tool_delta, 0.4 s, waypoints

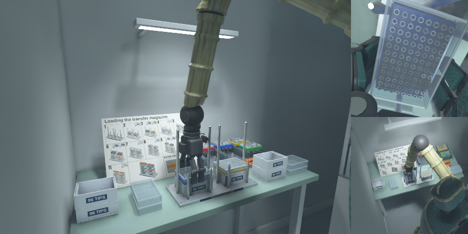R 61 350 680, 1 100 0, 40 0 -91, 81. Base. Camera 423, 0 18 98, 100 0 0

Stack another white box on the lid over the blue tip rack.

R500500501500500500513 B500500500
